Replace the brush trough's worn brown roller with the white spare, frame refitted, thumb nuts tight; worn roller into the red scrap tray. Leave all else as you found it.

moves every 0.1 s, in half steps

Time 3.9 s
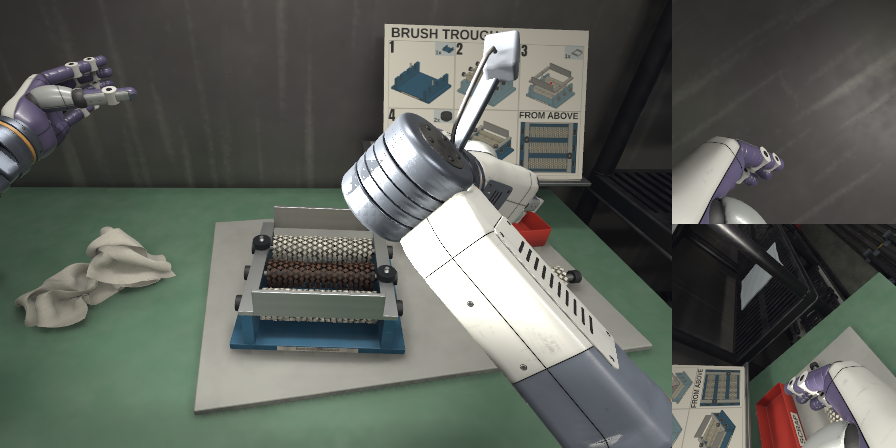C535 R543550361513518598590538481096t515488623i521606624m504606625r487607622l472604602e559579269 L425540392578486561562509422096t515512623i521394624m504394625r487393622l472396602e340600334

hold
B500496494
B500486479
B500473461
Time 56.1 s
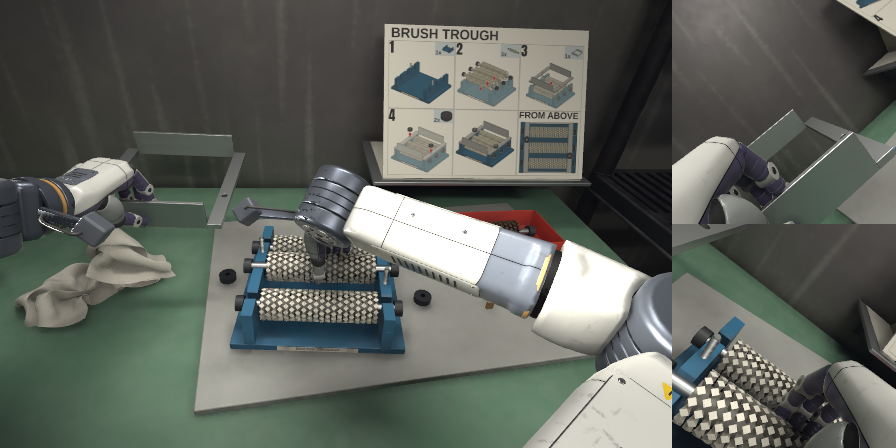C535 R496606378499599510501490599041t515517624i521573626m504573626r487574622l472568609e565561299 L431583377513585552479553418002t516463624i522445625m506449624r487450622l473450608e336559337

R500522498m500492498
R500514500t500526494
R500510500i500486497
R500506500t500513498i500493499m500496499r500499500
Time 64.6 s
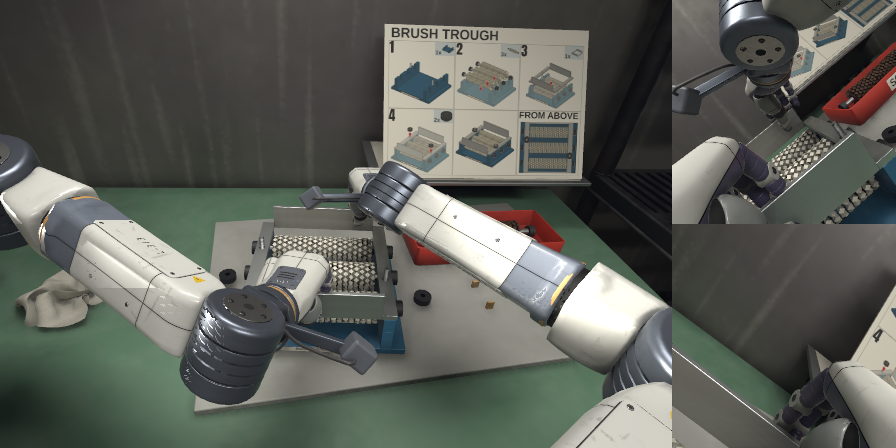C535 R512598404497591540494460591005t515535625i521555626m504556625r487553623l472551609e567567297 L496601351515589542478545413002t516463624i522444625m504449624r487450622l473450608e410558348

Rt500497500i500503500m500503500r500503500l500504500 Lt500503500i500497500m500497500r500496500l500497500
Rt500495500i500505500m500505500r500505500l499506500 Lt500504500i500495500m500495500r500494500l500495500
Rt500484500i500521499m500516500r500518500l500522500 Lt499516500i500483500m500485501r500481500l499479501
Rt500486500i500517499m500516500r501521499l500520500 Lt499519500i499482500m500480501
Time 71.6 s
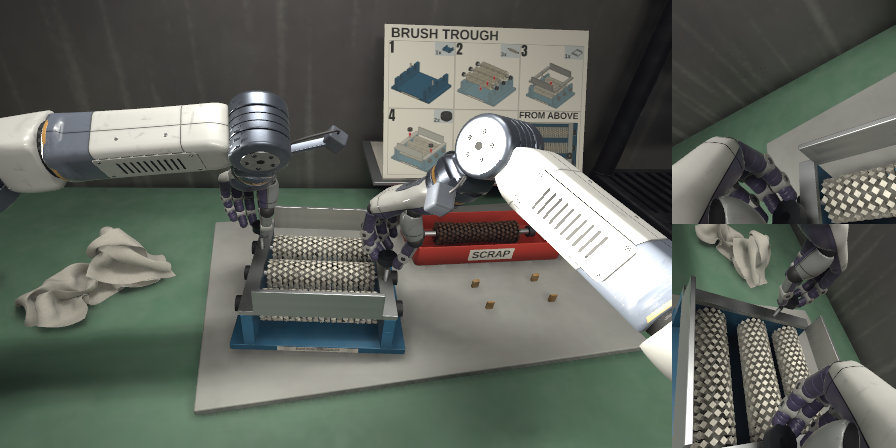C535 R521593368500600500420500561020t515531623i521567625m504567625r487562622l472564610e574563283 L473593387500600500535500407021t515469623i522433625m504433625r488437622l473435609e400552349

hold
hold
Rt502523491 Lt502479493
Li499515496
hold
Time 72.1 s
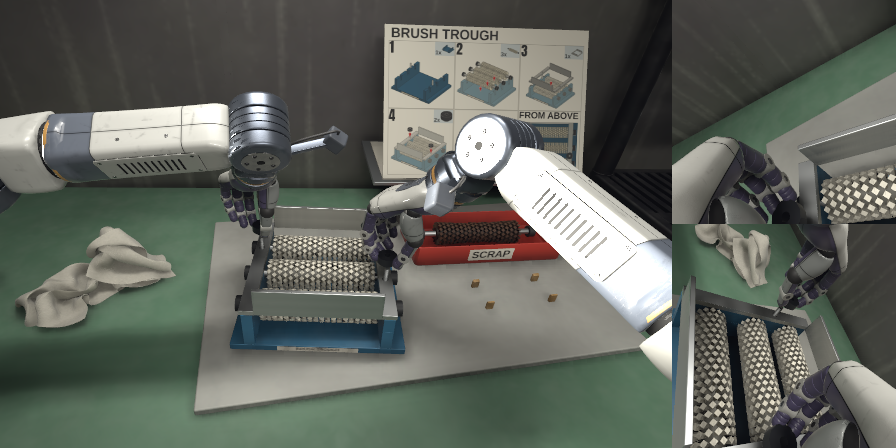C535 R521593368500600500421500561020t515531623i521566625m504567625r487562622l472564610e574563283 L473593387500600500535500406021t515469623i522433625m504434625r488437622l473435609e400552349

R502504500 L500504496
R502510498 L498510494
R502518498 L498518496
R500522498 L500522498t503480493i499514495
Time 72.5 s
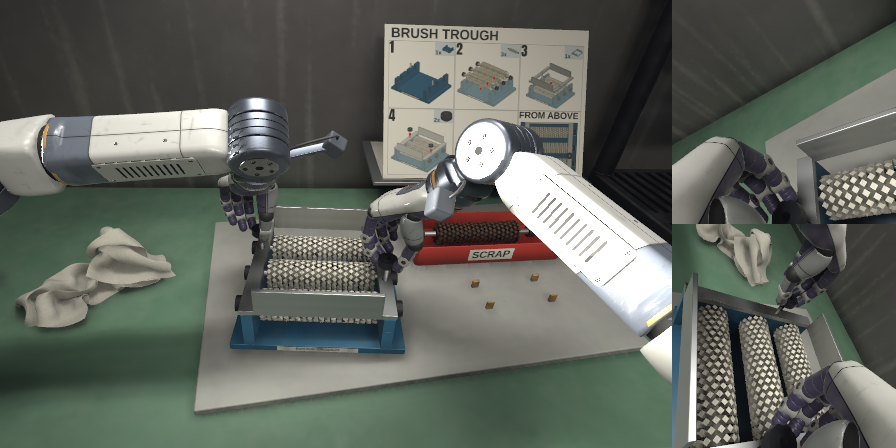C535 R522595367500600500420500561020t515531623i521566625m504567625r487562622l472564610e574564282 L473595386500600501535501406021t515469624i522433625m504434625r488437622l473435609e399553349

R500524500 L500524500
R500520500 L500522500
R500514498 L500514500
R500508498500504500500 L500508500500504500500t502478492i499515496m501506498
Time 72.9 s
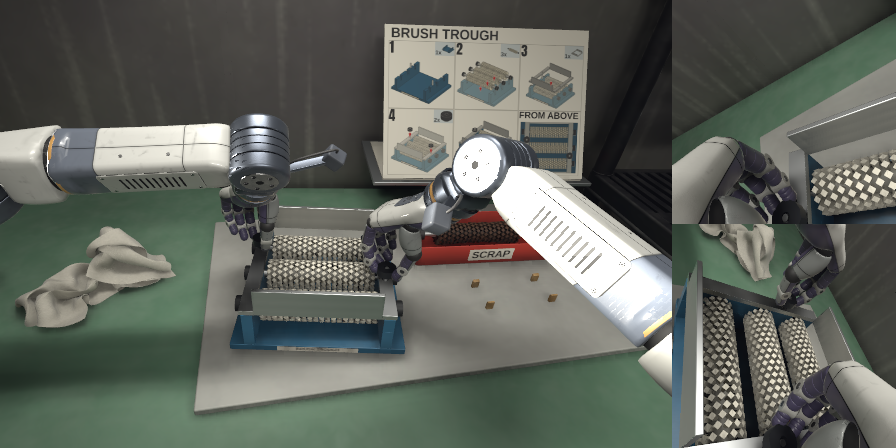C535 R522599367500600500421500561020t515531623i521566625m504567625r487562622l472564610e575565282 L473599386500600501535501406021t516469624i521433625m504434624r488437622l473435609e399556350

R500504500500524500500 L500504500500524500500t503475491i499516495m501507498
R498502500500550500500 L498504500498550500500t503471488i499518494m501508497
R496502500500576500500 L498504502498576500500t504468486i499520493m501509497e426502508
R496502500498592500500 L498506502498592500500t504467485i499521493m500510497
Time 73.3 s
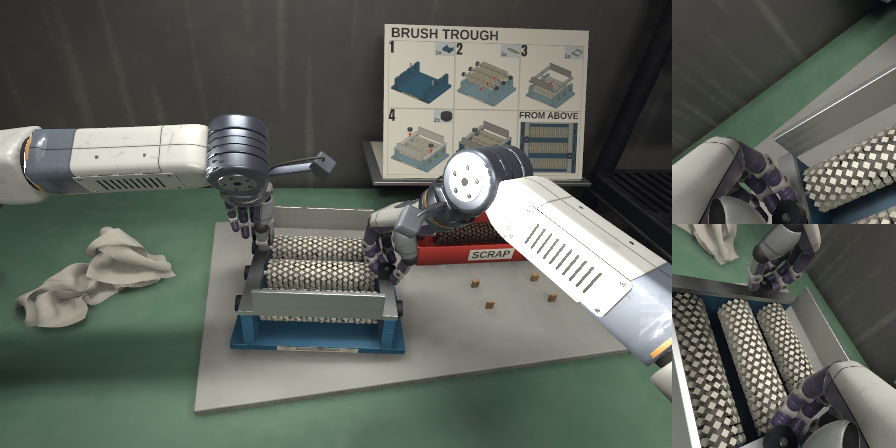C535 R522600367500600500442500582020t515531623i521566625m504567625r487562622l472564610e576564278 L472599386500600500506500400021t516469624i521433625m504434624r488437622l473435609e391556351

R496502502498598500500 L496504502500600500500
R496502502500602500500t503524491m501489495e491474516 L496506502500604498500t503468486m500509497
R496502504500604498500 L496506502500604500500t503469486i499520493m501508497
R498502504500606498500 L498506504500606500500t502471488i499519494m501507497
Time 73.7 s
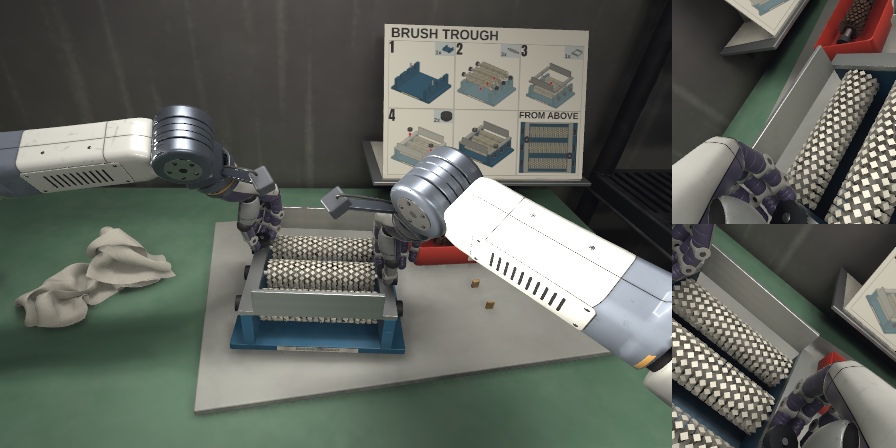C535 R521600368500600500506500600020t514532623i521566625m504567625r487562622l472564610e574560280 L472599386500600500442500419020t516469624i521433625m503435625r488437622l473435609e376561352

R498502504500606500500t504526490i500483495m500488496 L498506504498606500500t501473489i499518494
R498502504500604500500t505528488e454468578 L498504506498604498500t501474490m501507498
R500502506498602500500i499483494 L498506506500602498500t501475491i500517495m501506498
R500502506498604498500t504527489i498484495e438466583 L500506506500604500500
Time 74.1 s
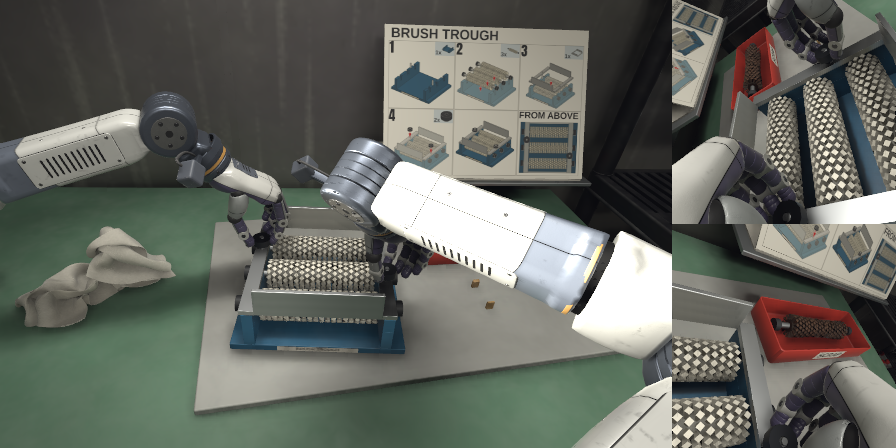C535 R521600368499600501570500572019t515532623i522566625m503567625r487562622l472564610e566555295 L471599386500600500403500477021t517469624i521433625m504434625r488437622l473435609e374570352

R500502506498596498500m501489496e439460569 L500506506500594500500t500476491
R500502504498580498500t503525490i499485495m501490496e440442549 L502506504498580500500t500477491i499516495
R502500502t502512496i500493498m501495498e461444520 Lt500489497i499508498m500503499
R500500502500502500500t501500500i501500500m499500500e486456493 L502504502500502500500t500501500i499500500m500499500
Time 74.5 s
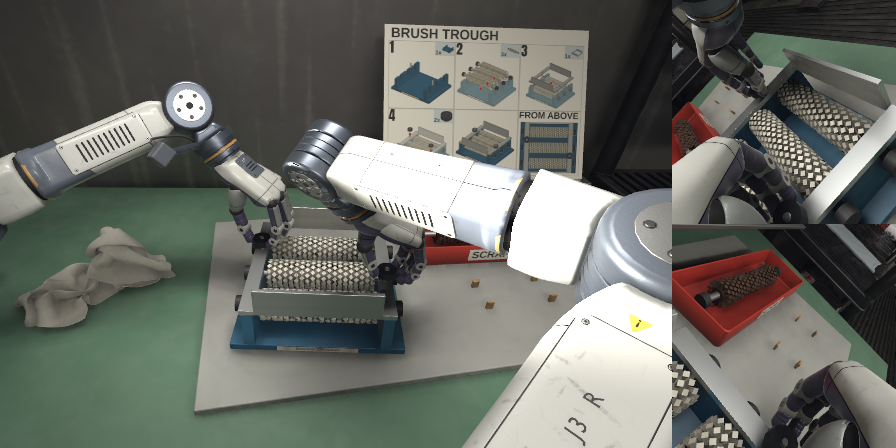C535 R521600369500600500596500527020t515531624i521566625m504567625r487562622l472564610e556545305 L471599387500600499404500528021t517469624i522433625m504434625r488437622l473435609e385572353

R500500500500458500500t500498500i500502500m500502500r500503500l500503500e518476465 L502504502500456500500t500502500i500497500m500497500r500497500l500497500
R500500500500422500500t500496500i500504500m500504500r500505500l500505500 L502504502500422500500t500503500i500495500m500495500r500495500l500495500
R502500500498402500500t500490500i500508500m501508500r500511500l500511500 L502502500500404500500t500509500i500491500m500492500r500489500l500489500
R502500498500400500500t499489500m500508500r500510500l500510500 L504498496502400500500t499510500i500491500m500494500r500490500e458456494
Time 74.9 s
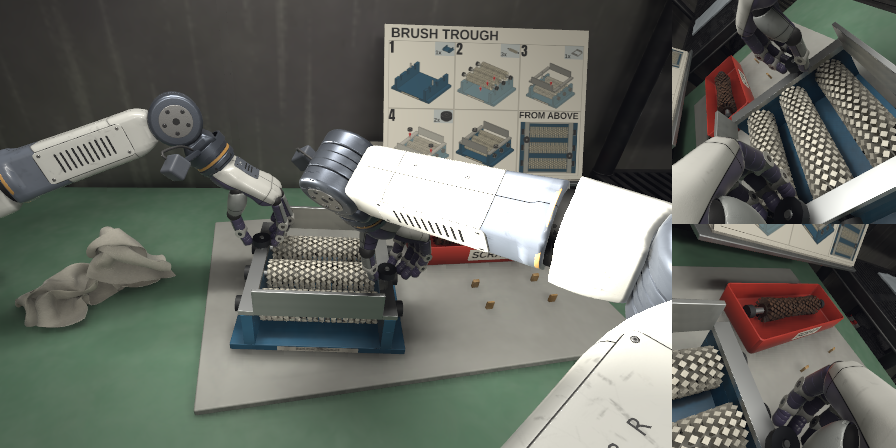C535 R521600369500600499575500566029t515526624i521571625m503571625r487567622l472570610e563544295 L471600387500600500401500484031t516474624i522428625m504429625r488432622l473430609e375570352

R504498496500400502500i500503500m500503500 L504498496500400500500t499508500i500497500
R502498496502400502500t500497500 L504498498500400498500t499503500i500502500
R502498498502400502500 L502500500500400498500t499500500
R502500500502400500500t500501500 L504500500500400500500l499499500
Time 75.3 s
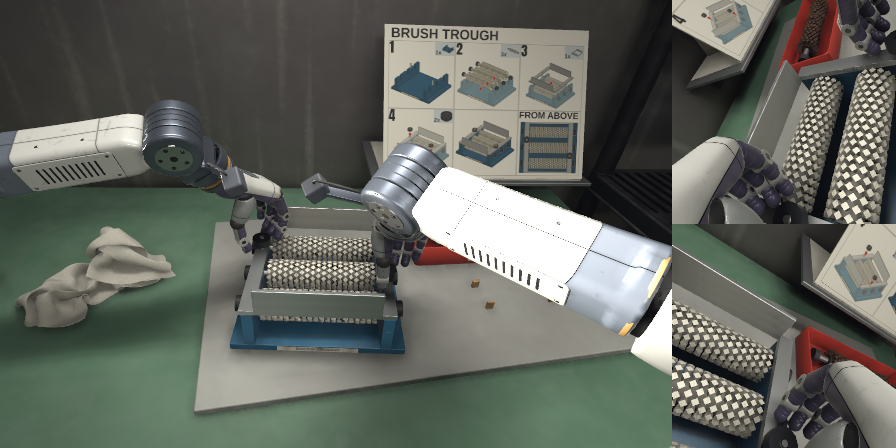C535 R521600368500600499516501599040t515518624i521574625m503574625r487574622l472577610e573553281 L472600386500600500434500425041t515482624i522425625m504426625r488425622l473424609e374561352

R504498500500400500500 L504500500500400500500e564462499
R504498500500402502500 L504498502500402500500r500501500
R504498500500402502500 L502498502500402500500
R504500500500402502500t500500501 L502500502498400502500e594480489
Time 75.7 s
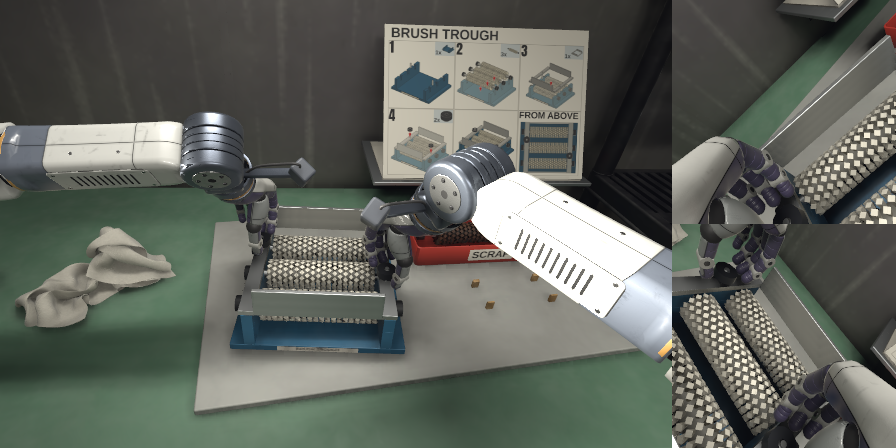C535 R521599368501600499451501587040t515519624i521574625m503574625r487574622l472577610e575558277 L473599387501600501495501400040t515481624i521426625m504426625r488425622l472423609e388555351

R504500502500404502500e491510528 L502502500498404502500
R502498502500424502500 L502500498500424502500
R496498500502446502500 L496500498500446502500
R476502497500472500500 L476502507498472500500
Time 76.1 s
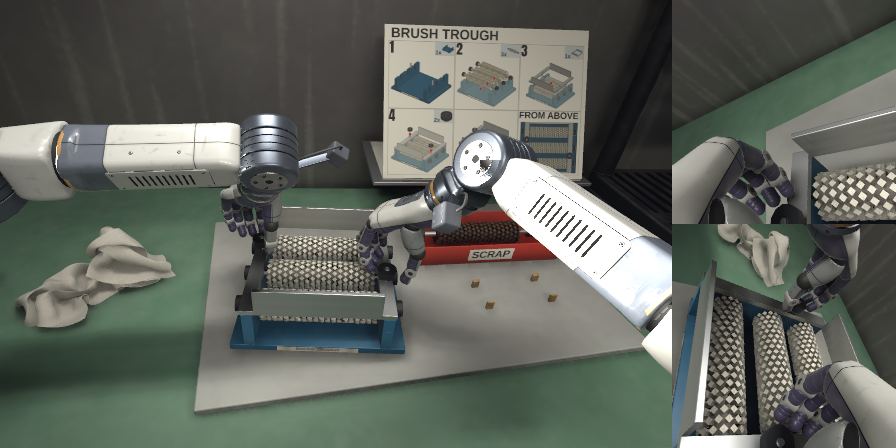C535 R522599368500600500413500550040t515519625i521574625m503574625r487574622l472577610e573560283 L473599387500600501547501412040t515481624i521426625m504426625r488426622l472423609e402554349

R460504498 L459504518498488500500
R452502502 L457504524
R458500508 L467502528t500497500
R469502520t500507499 L482502533t500491500
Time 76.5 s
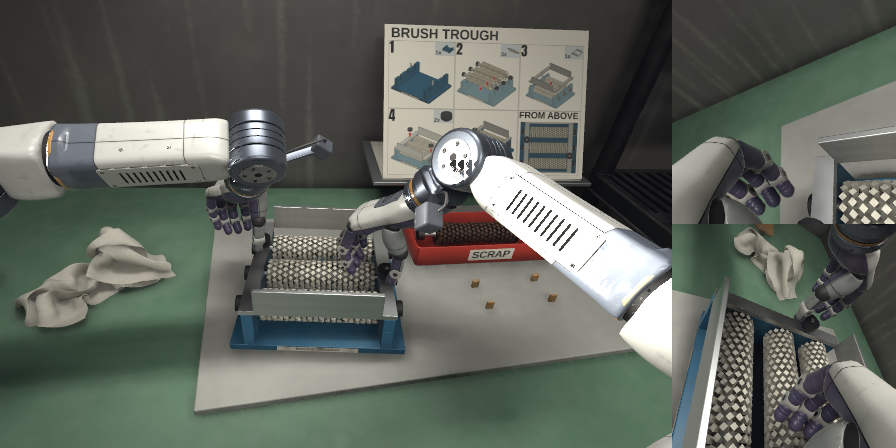C535 R514600368500600500411500546046t516513625i521574625m503574625r487574622l472577610e572560287 L466600390500600500551500414049t513489624i521426625m504426625r488426622l472423609e398555350

R480502531t499509499 L494504540t502488500
R496502540t497510498 L512504537t506486500
R512502539t493508499e487494523 L527504529t510487500
R529506529t492503499e494494508 L541504510t511493500
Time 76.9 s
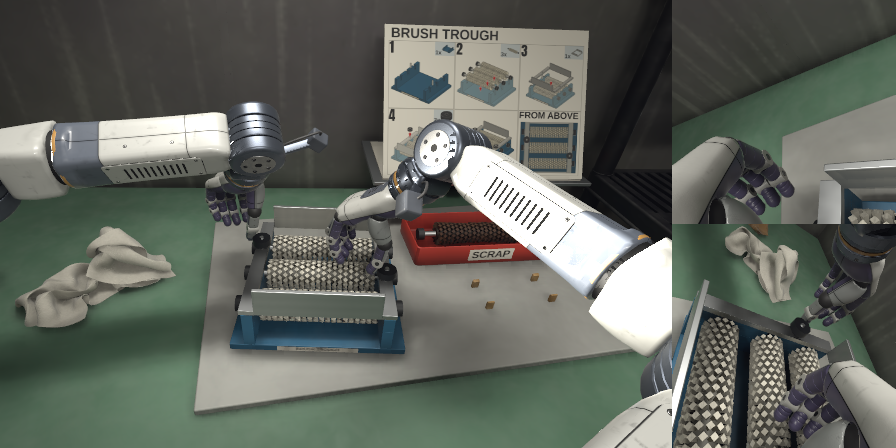C535 R511599374500600499411500546034t519524623i521574625m503574625r487574622l472577610e569559292 L466600396500600500552500414034t511475624i521426625m504426625r488426622l472423609e400555350

R539504514t493499500 L542502494t509499500
R540504496 L531500478t505503500
R533504482t497492501 L518500469t502506500
R521504471500500500500t500490502 L500500468t498506500e490492501
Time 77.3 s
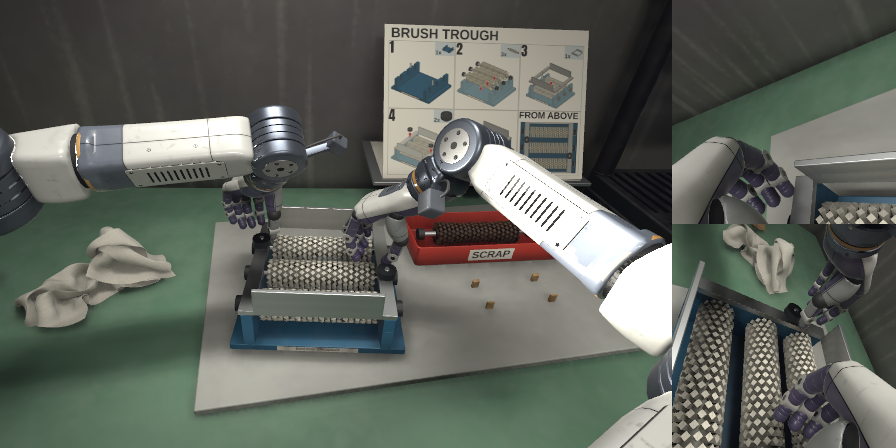C535 R518600374500600500411500546030t510528622i521574625m503574625r487574622l472577610e570559291 L472600394500600500552500414032t522473623i521426625m504426625r488426622l472423609e405556349

R508502466t503489502 L488500467t494508501
R492500464t506490502 L473500477t492508501
R477500471t509494501 L465500488t490506501
R465498486t509499501 L460500506t489502500
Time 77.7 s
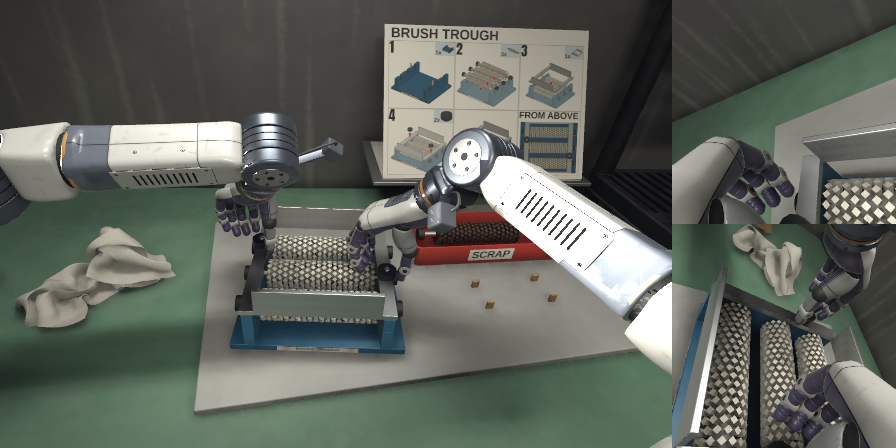C535 R518600368500600500411500546045t510513624i521574625m503574625r487574622l472577610e572560286 L469600389500600500551500414045t519486625i521426625m504426625r488426622l472423609e400555349

R462500504t508503501 L465500522t491497499
R469500520t506507500 L480500535t494493499
R479502529t503510500 L496502538t499490499
R498502534t499512499 L514502535t503490500
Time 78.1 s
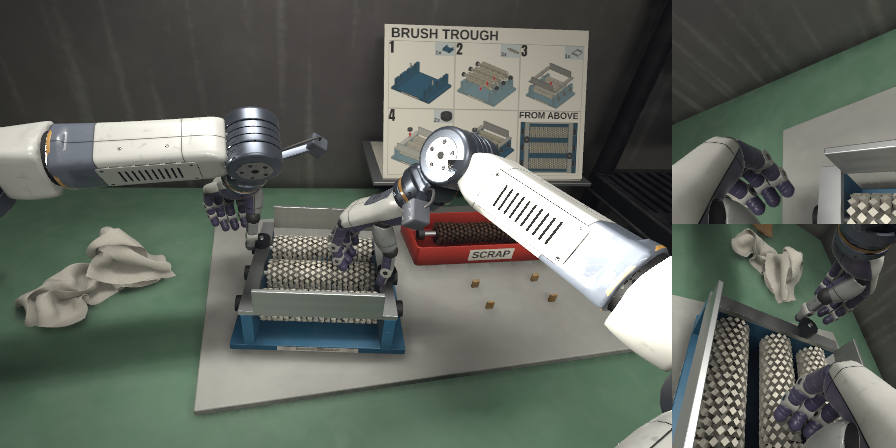C535 R512600369500600500411500546047t521511625i521574625m503574625r487574622l472577610e570559290 L465600393500600500551500414047t507488624i521426625m504426625r488426622l472423609e398555350

R512502535t495511499 L525500527t508490500
R528502531 L537502512t511493501
R537504518t491501500 L540504496t512498501
R540504498t490496500 L535504478t510504502
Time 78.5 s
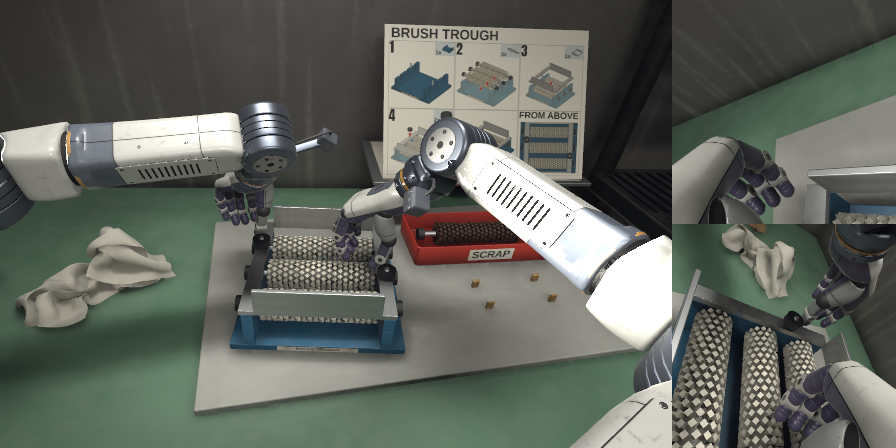C535 R514600376500600500411500546029t520529623i521574625m503574625r487574622l472577610e569560293 L469600397500600500552500414030t512470623i521426625m504426625r488426622l472423609e403556349

R537504482t491492501e513500475 L522502467t507508502e512494495
R524504469t495488502 L506502464t503512502
R510502461t500486502 L488500467t498513501
R492502464t504487502 L475500477t496512501
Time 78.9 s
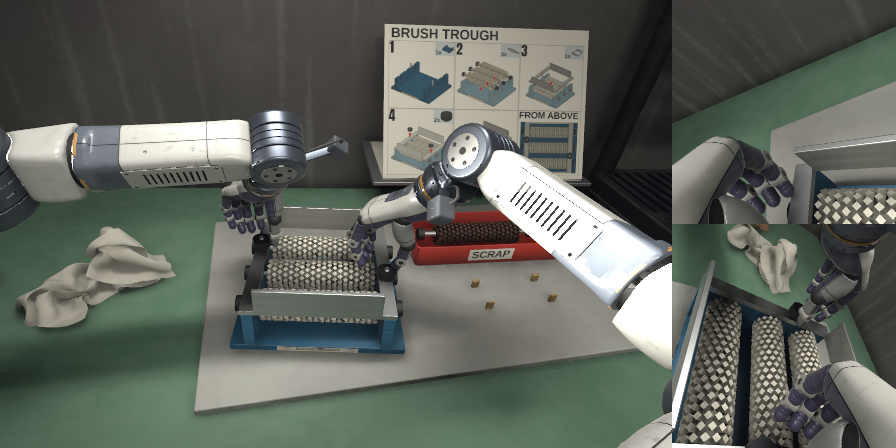C535 R519600371500600500411500546037t506522623i521574625m503574625r487574622l472577610e571560288 L472600391500600500552500414037t524477624i521426625m504426625r488426622l472423609e403555349

R477500473t508492501 L465498490t492508500
R465498486t509497501 L462500506t491503500
R464498502t509502501 L467500520t490498500
R469500518t507507500 L480500533t492493500
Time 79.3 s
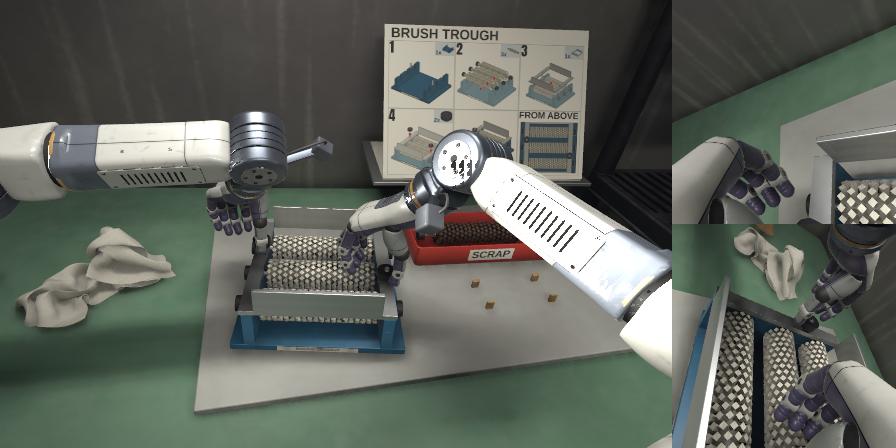C535 R514600368500600500411500546050t515508625i521574625m503574625r487574622l472577610e572560287 L466600390500600500551500414052t515493625i521426625m504426625r488426622l472423609e398555350

R477500529t504510500 L494500538t496488499
R494502536t500513499 L510502538t501485499
R510502538t496513499 L525500529t507484500
R530504531t493509499 L537502514t511487500
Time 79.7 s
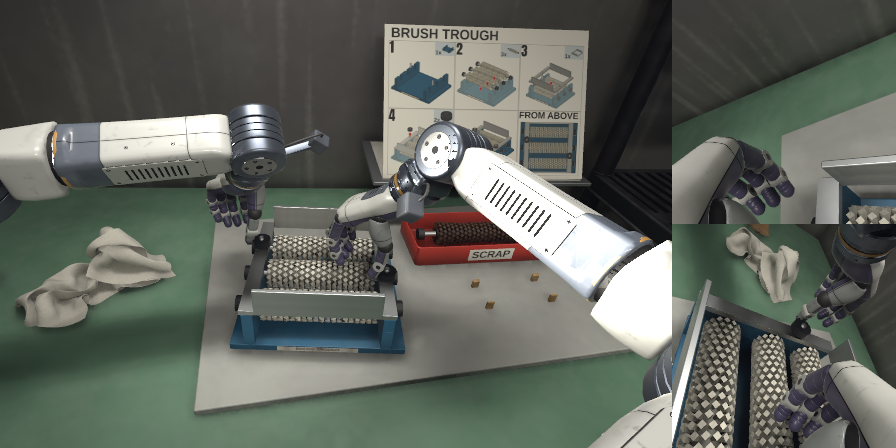C535 R511600373500600500411500546037t524521624i521574625m503574625r487574622l472577610e569559292 L466600396500600500551500414039t505479623i521426625m504426625r488426622l472423609e400556349

R539504518t491503500e500498500 L542502498t513494501
R542504498t490499500e507496486 L533504480t511501501
R537504482t491493501e513502477 L522502467t508506502
R530504466t495488502e518508467 L508502458t504510502
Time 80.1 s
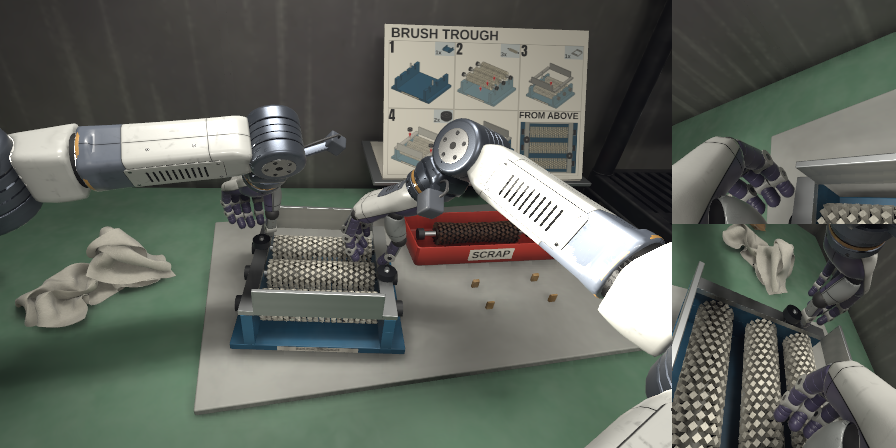C535 R518600375500600500411500546026t511532622i521574625m503574625r487574622l472577610e570559291 L472600394500600500552500414028t520469623i521426625m504426625r488426622l472423609e405556349

R522504459t500485503 L500502454t499512502
R514502467t505485503 L494500468t495513502
Rt507490501 Lt493510501
R500498498t505498500 Lt495503500
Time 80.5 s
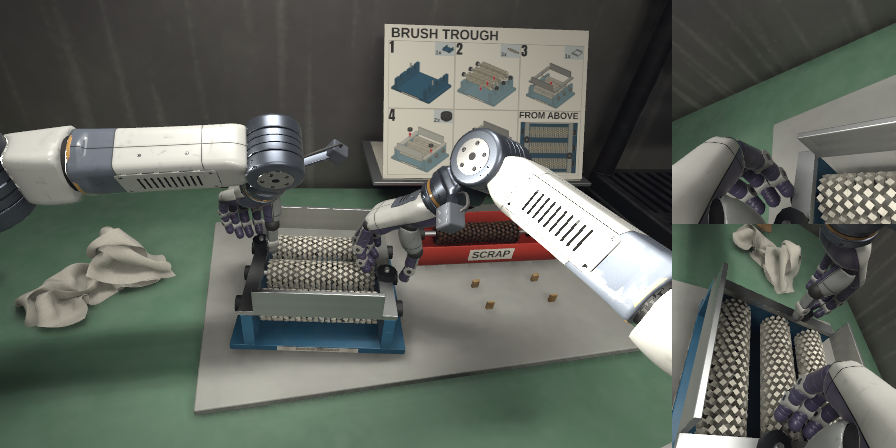C535 R521600369500600500411500546042t512516625i521574625m503574625r487574622l472577610e573560285 L472600387500600501552500414042t519482625i521426625m504426625r488426622l472423609e403555349

Rt503503500 L500502502t497499499
hold
Lt499498500
hold
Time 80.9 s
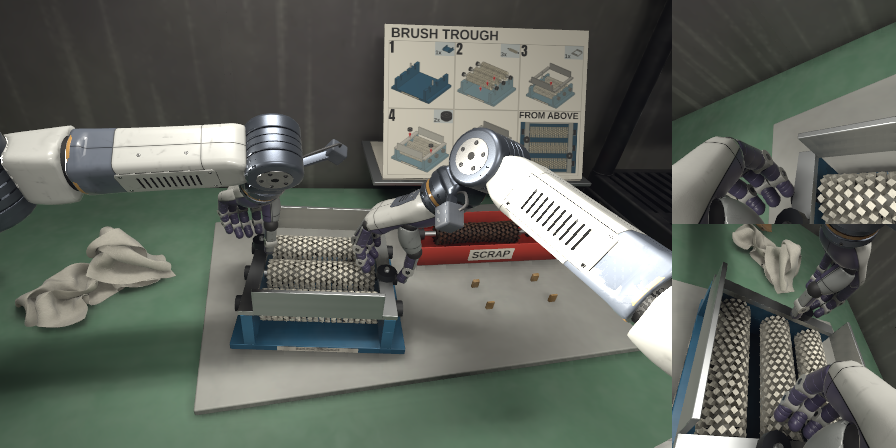C535 R521600369500600500411500546040t515519625i521574625m503574625r487574622l472577610e573560285 L472600388500600500551500414041t516481624i521426625m504426625r488426622l472423609e403555349

L500498498
Le500492498
hold
hold
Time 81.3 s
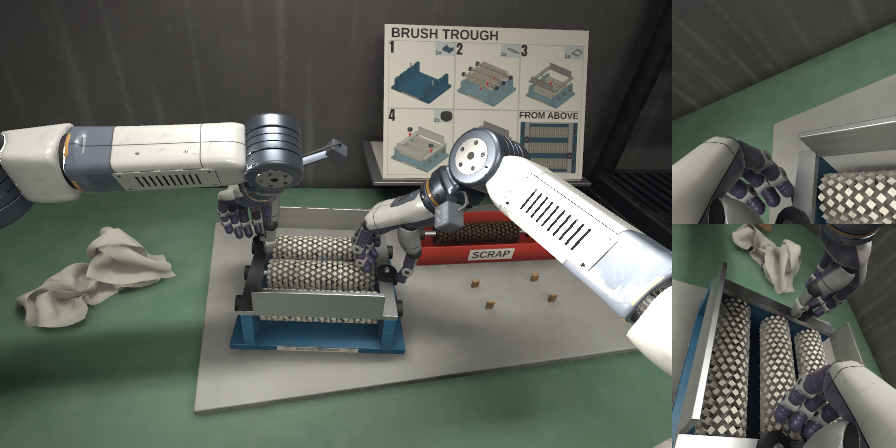C535 R521600369500600500411500546039t515519625i521574625m503574625r487574622l472577610e572560285 L472600387500600500551500414040t515481625i521426625m504426625r488426622l472423609e403554349

hold
hold
R482500495 L482502507
R466500492 L467500512
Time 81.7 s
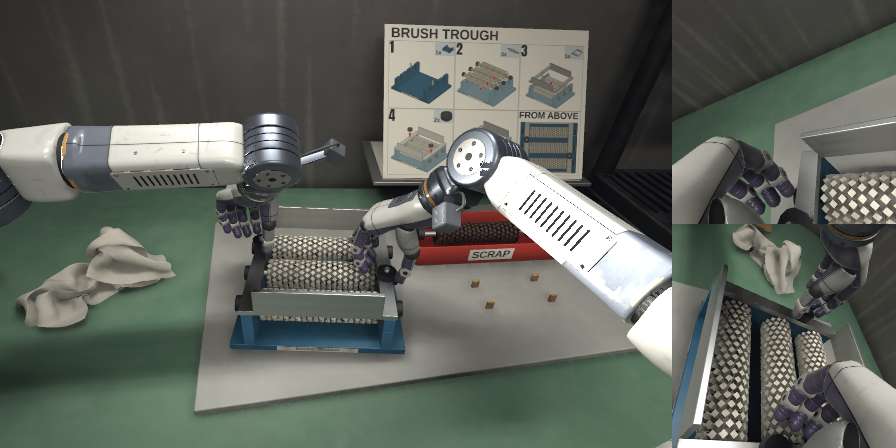C535 R519600368500600500411500546041t515518625i521574625m503574625r487574622l472577610e572560285 L470600388500600500551500414042t516483625i521426625m504426625r488426622l472423609e402554349

R458500496 L461500518
R460500506t500503499 L467500526
R469500520t500507499 L480502535t500493499
R480500531t498510499 L494502540t501489499
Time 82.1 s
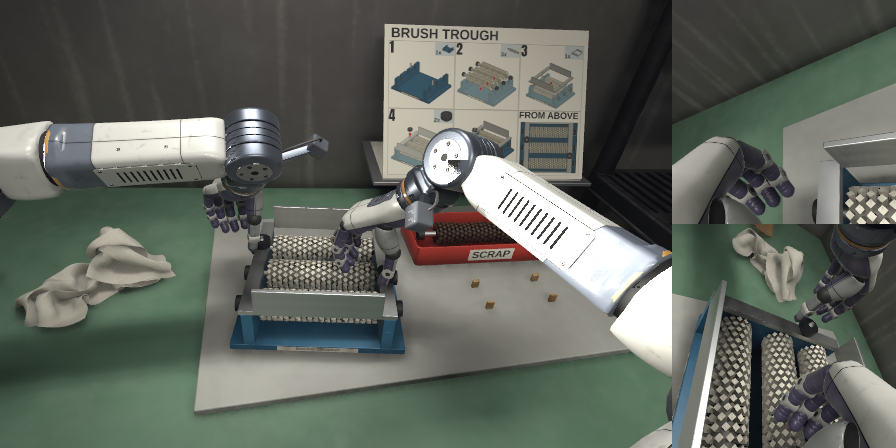C535 R512600369500600500411500546044t520515625i521574625m503574625r487574622l472577610e571560288 L465600392500600500551500414047t509488624i521426625m504426625r488426622l472423609e397555350

R496502538t496510499 L512500537t505488499
R512502539t492509499e487494523 L527502527t508489499
R529504529t492503499e493494512 L539502510t509494499
R539502514t494499499 L540502494t508500500
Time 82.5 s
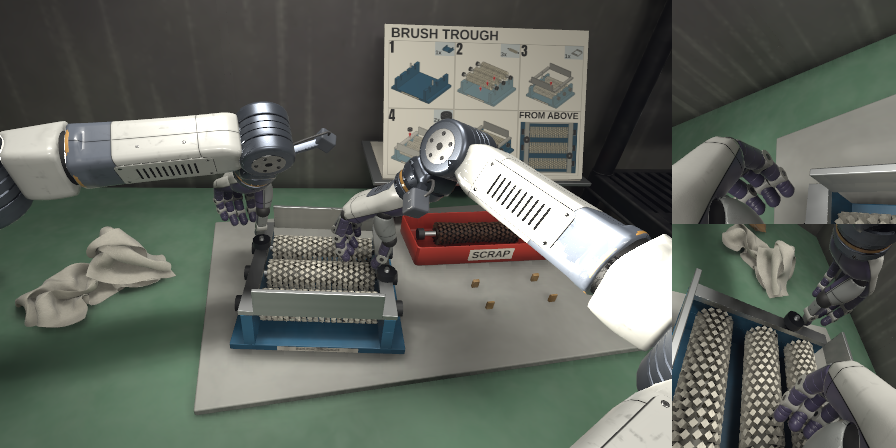C535 R514600375500600499411500546031t514528623i521574625m503574625r487574622l472577610e569559293 L469600396500600500551500414031t515471622i521426625m504426625r488426622l472423609e402555349

R544502498t498495500 L531500478t506504501
R545502488t499492501 L520500469t504507502
R531500470t501492501 L502502466t500509502
R508498460t502494501 L488500467t497509502e478492503
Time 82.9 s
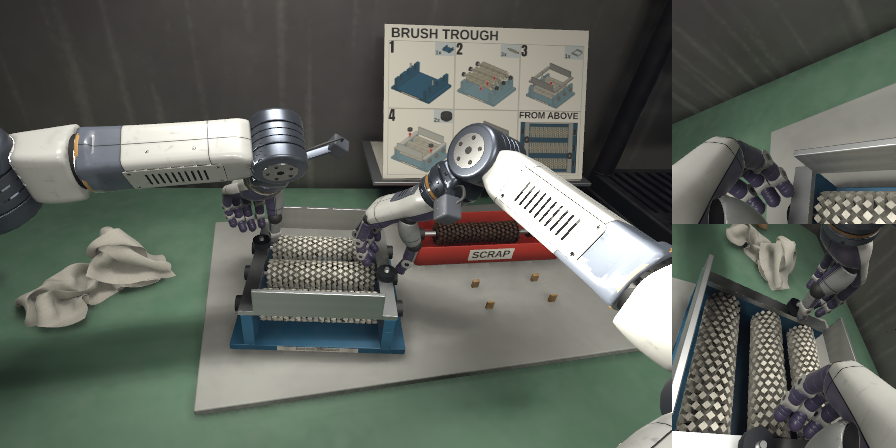C535 R521600372500600500411500546038t513520624i521574625m503574625r487574622l472577610e571560289 L472600391500600500551500414035t523476624i521426625m504426625r488426622l472423609e405555349

R496498466t502498501 L473500477t495509502
Rt502500501 L463500490t492507501
L454502506t490502500
L453502518t491497499
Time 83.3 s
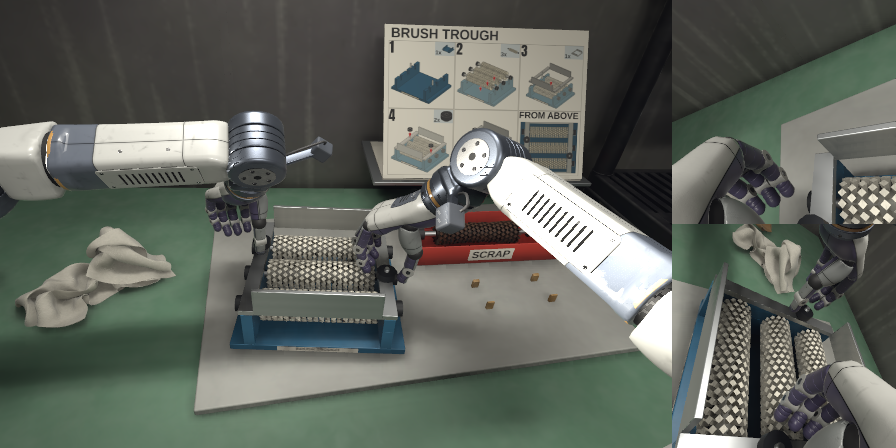C535 R521600369500600500411500546039t515519625i521574625m503574625r487574622l472577610e573561285 L465600389500600500551500414048t516489625i521426625m504426625r488426622l472423609e398555350

L470500536t493493499
L494498548t498493499
L524500545t502496500
L540500532
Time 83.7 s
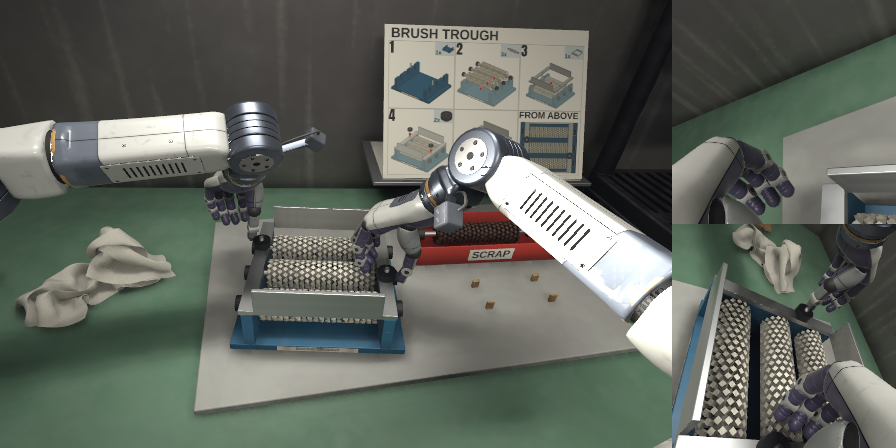C535 R521600369500600500411500546039t515519625i521574625m503574625r487574622l472577610e573561285 L466600397500600500552500414040t513481624i521426625m504426625r488426622l472423609e398555350

L549500510
L550500490t502500500e551496487
L538500468
L524500455
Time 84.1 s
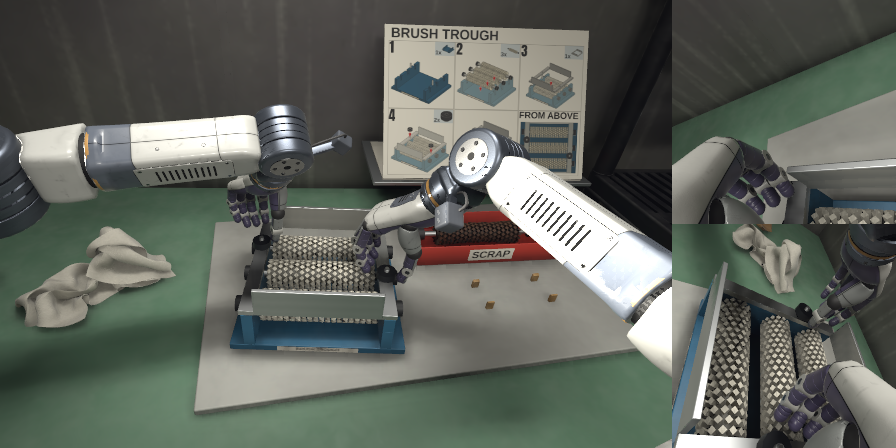C535 R521600369500600500411500546039t515519625i521574625m503574625r487574622l472577610e573561285 L474600394500600500551500414039t515480624i521426625m504426625r488426622l472423609e407555348

L498498452
L480498459e468482504
L479500475
hold
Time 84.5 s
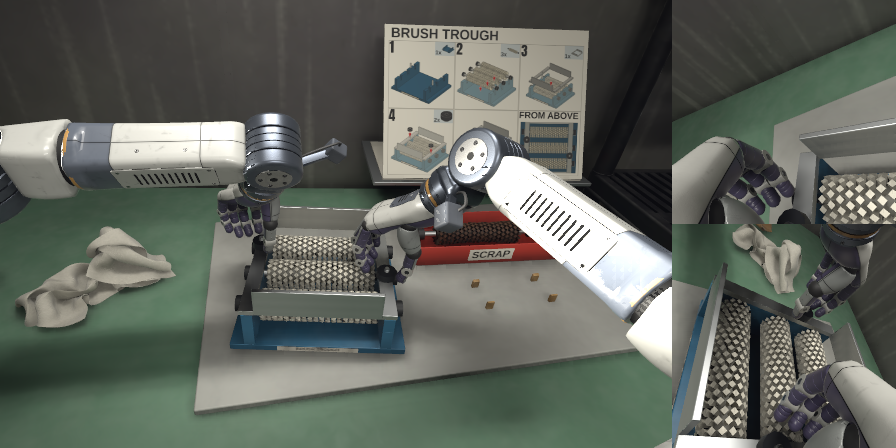C535 R520600369500600500411500546039t515519625i521574625m503574625r487574622l472577610e573561285 L471600387500600501551500414040t515480624i521426625m504426625r488426622l472423609e403553348

hold
hold
L500500500
R490500497
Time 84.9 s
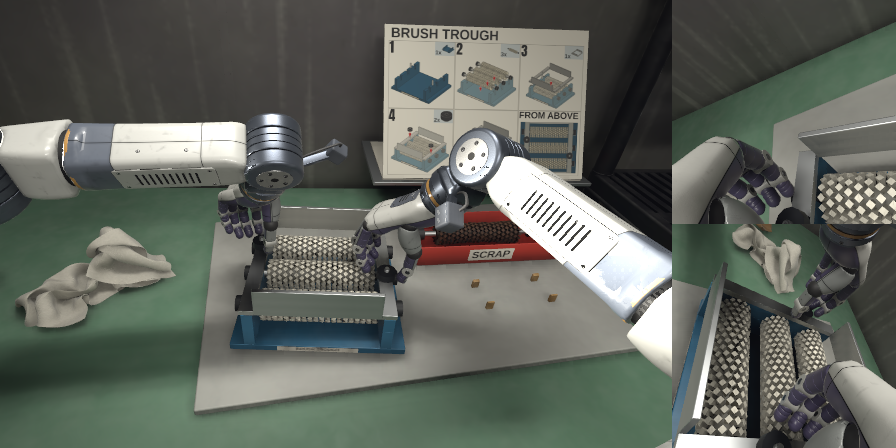C535 R521600369500600500411500546039t515519625i521574625m503574625r487574622l472577610e573561285 L472600387500600500551500414040t515480624i521426625m504426625r488426622l472423609e403553348

R474500491
R462500494
R460500500
R461498514t501505499e487486523
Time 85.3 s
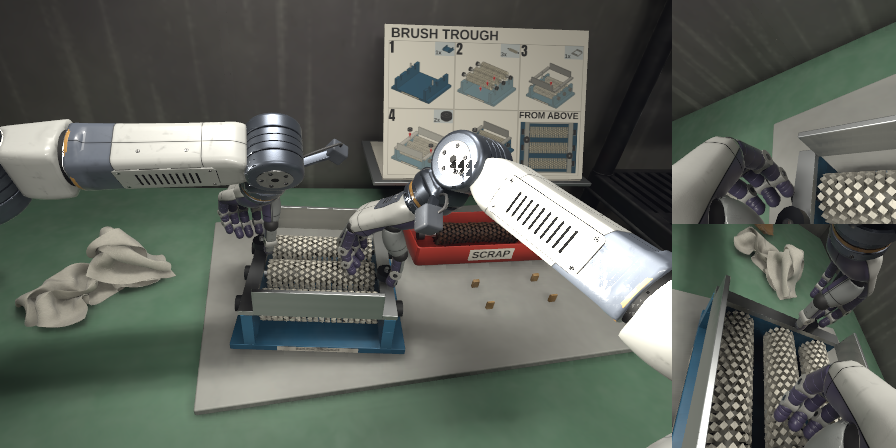C535 R514600368500600500411500546046t516512625i521574625m503574625r487574622l472577610e572560287 L472600387500600500551500414040t515480624i521426625m504426625r488426622l472423609e403553348

R459500526t500509499
R472500539t497511498
R496500548t495509499
R526500543t498502500
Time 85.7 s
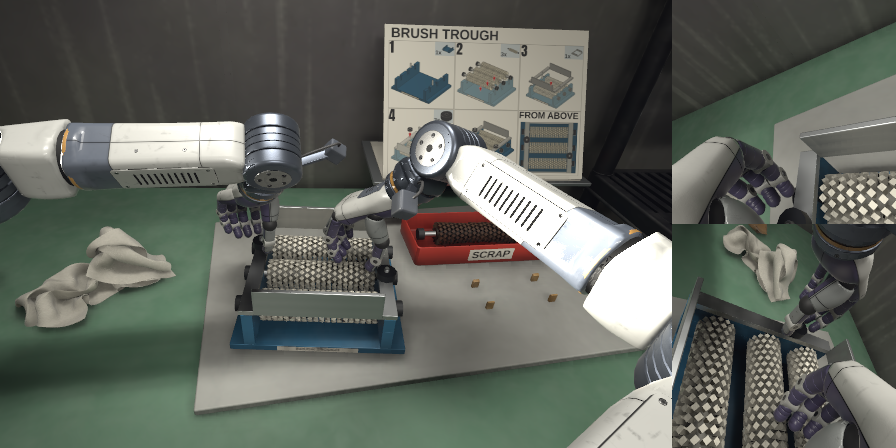C535 R511600376500600499411500546036t515523624i521574625m503574625r487574622l472577610e568559293 L471600388500600500552500414040t515480624i521426625m504426625r488426622l472423609e403553348

R543500526t500498501
R550500503t500496501
R549500484
R534500466
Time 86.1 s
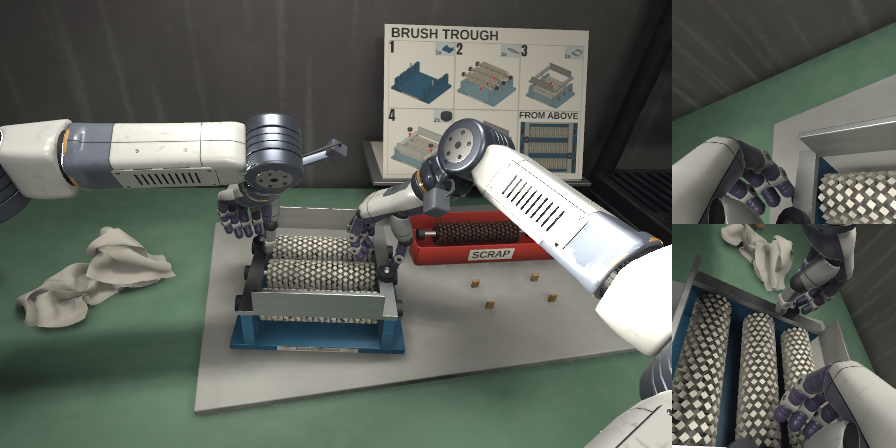C535 R520600375500600500411500546039t515520625i521574625m503574625r487574622l472577610e569560292 L472600387500600500551500414040t515480624i521426625m504426625r488426622l472423609e403553348

R516500453
R500500458e516498465
R497500476
hold
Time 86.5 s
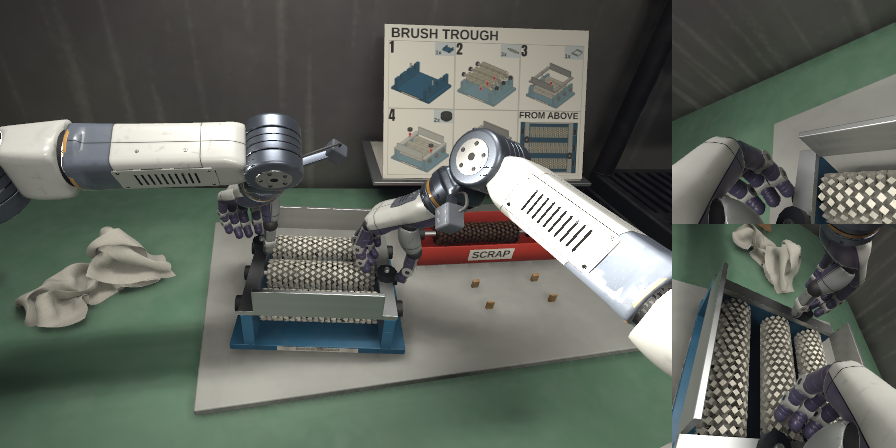C535 R521600369500600500411500546039t515520625i521574625m503574625r487574622l472577610e573560285 L472600387500600500551500414040t515480624i521426625m504426625r488426622l472423609e403553348

hold
hold
hold
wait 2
L500502502
